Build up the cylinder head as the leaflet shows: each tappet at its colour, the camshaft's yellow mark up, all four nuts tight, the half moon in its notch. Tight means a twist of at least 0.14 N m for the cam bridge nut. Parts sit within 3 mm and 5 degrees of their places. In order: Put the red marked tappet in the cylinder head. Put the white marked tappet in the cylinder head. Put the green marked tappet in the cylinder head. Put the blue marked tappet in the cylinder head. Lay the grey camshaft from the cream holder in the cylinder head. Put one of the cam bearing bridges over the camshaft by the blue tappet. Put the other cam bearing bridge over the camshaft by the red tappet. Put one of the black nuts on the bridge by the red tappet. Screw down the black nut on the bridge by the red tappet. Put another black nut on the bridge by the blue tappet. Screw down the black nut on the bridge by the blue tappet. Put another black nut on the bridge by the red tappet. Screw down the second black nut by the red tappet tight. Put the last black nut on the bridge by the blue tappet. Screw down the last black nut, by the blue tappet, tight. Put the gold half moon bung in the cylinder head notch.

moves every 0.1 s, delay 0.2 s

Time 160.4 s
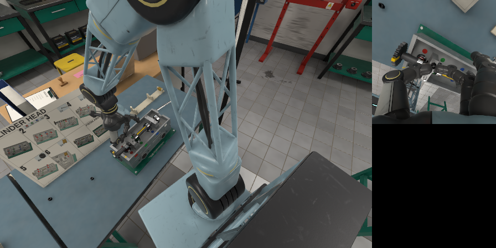C553 R430660357500600500533500594006t500484658i530594676m500513661r470595676e500509314

R498500499500545500500
R498500499500545500500
R498500499500545500500
R498500499500545500500t500504497m500487493r500499500
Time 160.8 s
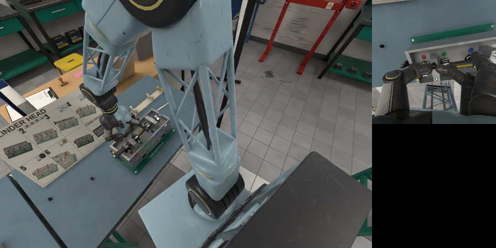C553 R430660357501600500579499562006t500485658i530594676m500513661r470595676e499509312

R498500499500544500500
R498500500500544500500
R498500500500533500500
R498500499501516500500
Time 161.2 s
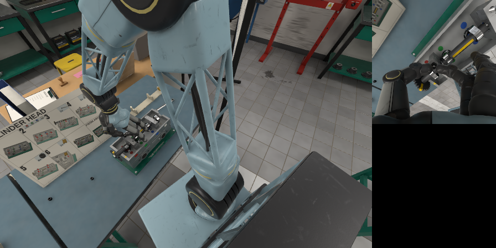C553 R430660357501600500600499493006t500485658i530594676m500514661r470594676e497508310

hold
hold
R500500500500500500500
hold
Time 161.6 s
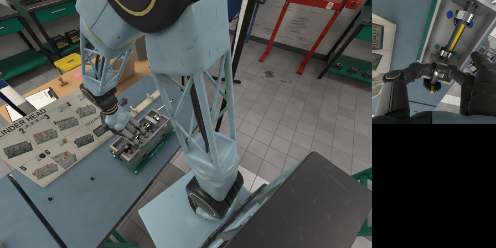C553 R430660357501600501596500471006t500485658i530594676m500513661r470594676e497508309

hold
R499500500
hold
R500500500500500500500
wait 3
R499500500t500503499m500492496
R498500500500497500500t500501500m500498499
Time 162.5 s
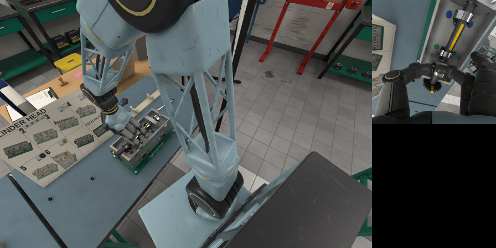C553 R430660357500600501595500470006t500484658i530594676m500513661r470594676e498508309

R497500500500482500500t500499500m500501500
R498500500500466500500
R499500500500457500500t500498500
R500500500500456500500t500498500m500500499
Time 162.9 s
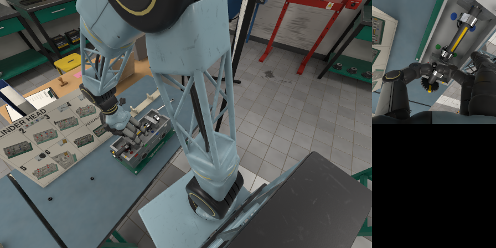C553 R430659357501600501600499493008t500484658i530594676m500515661r470594676e498508310

R499500500500456500500t500497500i500504498m500502499r500504498
R499501500500456500500t500498500
R500500501500456500500t500499500
R501500500500457500500i500511494r500512494
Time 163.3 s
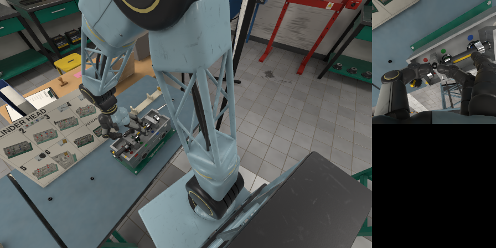C553 R429660357501600501584499555012t500481658i530597675m500517660r470597675e499508311

R501500499499457500500i500518490m500499500r500515492
R500500500499456500500i500516491r500516490
R500500501500456500500i500515490r500514490
R500500500500456500500i500510492r500512491
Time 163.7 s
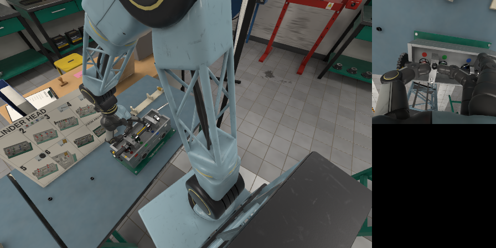C553 R429660357501600500542500591013t500481658i530610667m500517660r470609668e499509313

R501500500500457500500i500508494
R500500500500457500500r500504496e505501508
R500500500500456500500i500502498r500502498
R500500500500455500500
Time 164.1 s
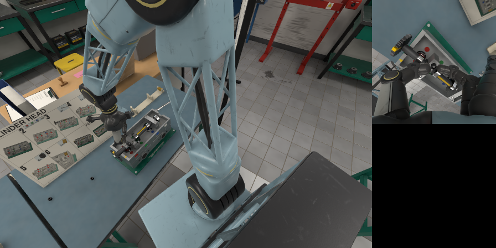C553 R429660357501600500480500598012t500481658i530624658m500516660r470623658e500509314

R500500500500455500500
R500500500500455500500
R501500500499455500500
R501500500499455500500
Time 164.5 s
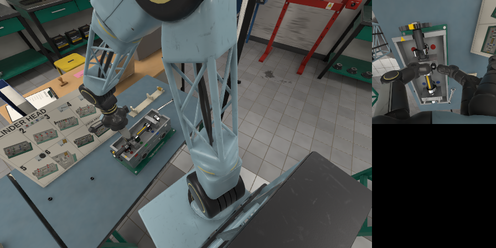C553 R429660357500600501424500565012t500481658i530624657m500516660r470625657e502509317

R500500500500455500500
R500500500500454500500
R500500500500454500500
R500500501500455500500e506502511
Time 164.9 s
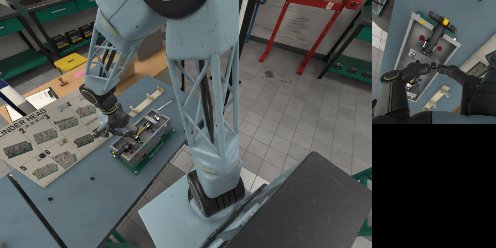C553 R429660357500600500400500497012t500481658i530624657m500516660r470625657e504509320

R500500500500455500500
R501500500500459500500
R501500500500475500500
R500500500
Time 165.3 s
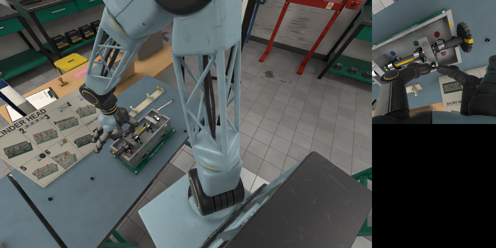C553 R429660357500600500418500443012t500481658i530624657m500516660r470625657e506510323

hold
hold
Rt500502500m500498500
R501499500500501500500t500505500m500495500
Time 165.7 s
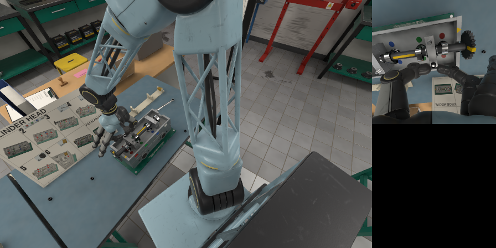C553 R429660357500600500427500432012t500481658i530624657m500516660r470625657e507510324

R501499500500502500500m500495500
R502500500500505500500t500504500m500495500
R501500500500520500500t500500499m500499499
R501500500500536500500t500501498i500498502m500495497r500498502
R500500500500545500500t500503497i500495505m500491494r500493506
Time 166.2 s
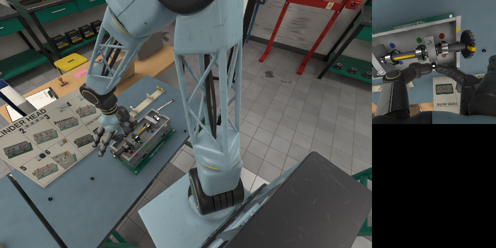C553 R430659357500600500423500436006t500484658i530624657m500513661r470625657e507510323

R500500500500547500500t500505497i500493506m500489494r500493506
R500500500500547500500i500492506r500492506
R501500500500545500500i500492506m500489494r500492506
R501500500500544500500i500492506r500492506
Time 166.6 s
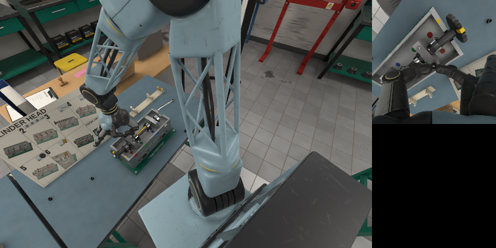C553 R430660357500600500400500496006t500484657i530619662m500513661r470619662e504509320

R501500500500544500500i500492505r500492505
R500500500500544500500i500492505r500492505
R500500500500544500500i500492505r500492505
R500500500500545500500i500492505r500492505
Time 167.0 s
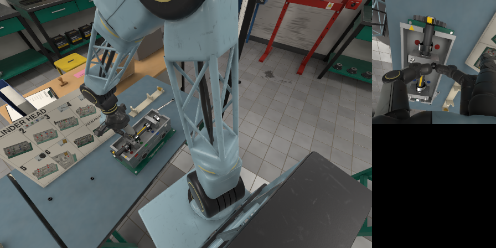C553 R430660357501600500413500550006t500484657i530610668m500513661r470610668e503509318

R500500499501545500500i500492504r500492504
R500500499501544500500
R500500499500544500500
R500500500500544500500i500497501r500497501
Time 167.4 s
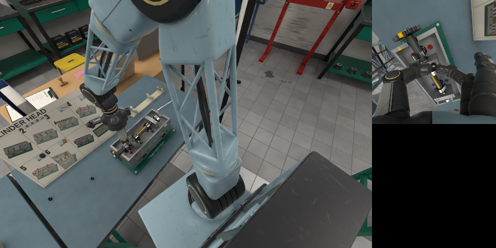C553 R430660357501600500469500595006t500484657i530599675m500513661r470599675e501509315

R500500500500544500500
R500500499500544500500
R500500499500544500500
R500500499500544500500
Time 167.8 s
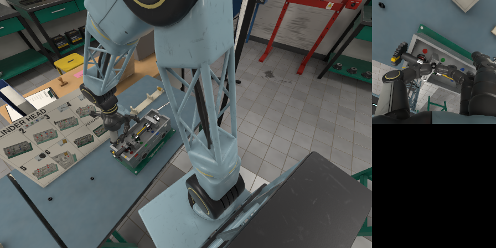C553 R430660357501600500532500595006t500484657i530595676m500513661r470595676e500509313

R500500499500545500500
R500500500500545500500
R500500500500544500500
R499500500500544500500
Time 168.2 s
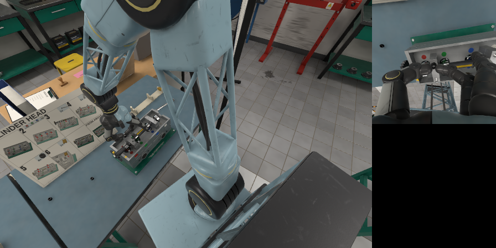C553 R430660357500600500583500555006t500484658i530595676m500513661r470595676e498508311

R499500500500544499500
R499500500500544499500
R499500500500543500500
R499500500500530500500
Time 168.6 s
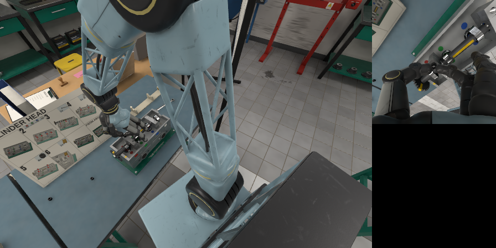C553 R430660357501600500600499495006t500484657i530595676m500513661r470595676e497508309

R499500500500513500500
hold
hold
Rt500504498m500490494
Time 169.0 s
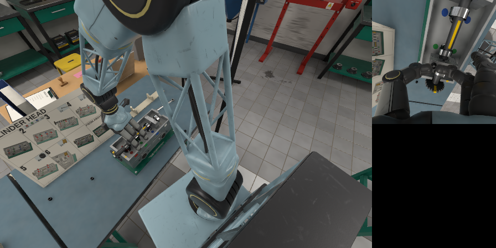C553 R430660357501600500592499460006t500484657i530595676m500513661r470595676e496508308

R499500500500497500500t500502499m500496498e503500503
R499500500500483500500t500499500m500500501
R499500500500466500500m500501500
R500500500500457500500t500498500
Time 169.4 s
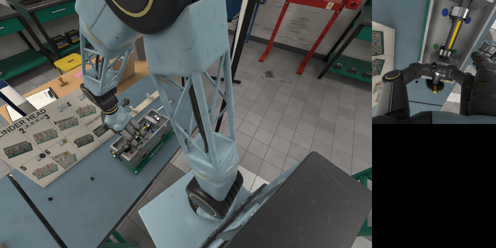C553 R430660357500600500593500463006t500484657i530595676m500513661r470595676e497508309

R500500500500456500500m500501499
R500500501500456500500t500497500m500502499
R500500500500456500500t500499500
R500500500500456501500t500499500i500508496m500502500r500508496
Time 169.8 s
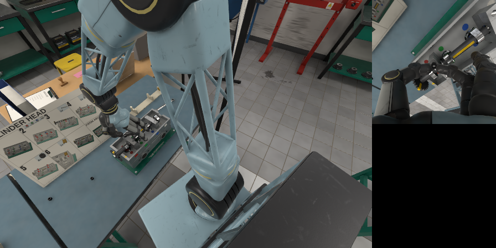C553 R430660357501600500597499522009t500483658i530595676m500515661r470595676e498508310

R501500500500457501500i500517491m500501500r500516491
R501500500500457500500i500517490r500517490
R500500500500456500500i500516489r500516490
R500500500500456500500i500514490r500512492
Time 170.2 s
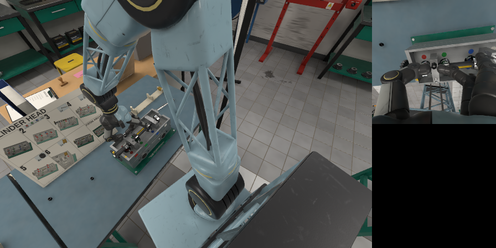C553 R430660357500600500559499581012t500482657i530609669m500517660r470608669e499508312

R501500500500457500500r500510492
R500500500500457500500i500506495r500507494
R500500500500457500500e505500508
R500500500500456500500i500502498
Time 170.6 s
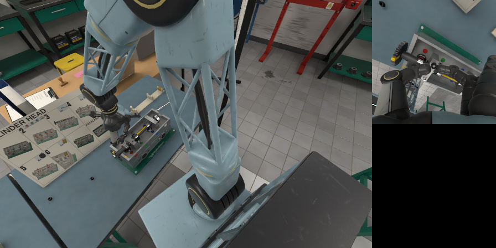C553 R430660357500600500499500600012t500482657i530623658m500517660r470622659e500509314

R501500500500455500500i500503497
R500500500500455500500
R500500500500455500500
R501500500499455500500
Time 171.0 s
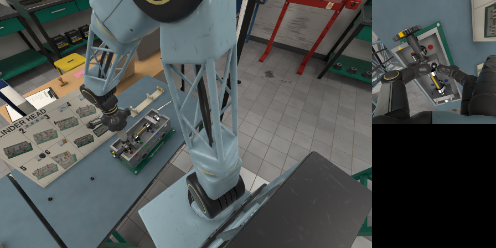C553 R430660357500600501439500579012t500482657i530622659m500517660r470624657e502509317

R501500500499454499500
R500500500500454500500
R500500501500455500500
R500500500500455500500
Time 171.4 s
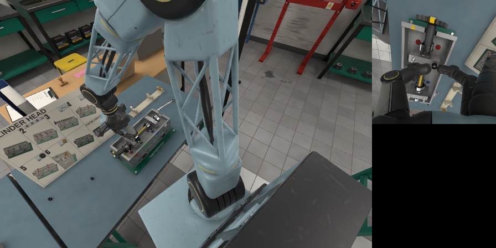C553 R430660357501600500403501524012t500482657i530622659m500517660r470624657e504509319

R500500500500455500500
R500500500500455500500e507502511
R500500500500459500500
R500500501500475500500
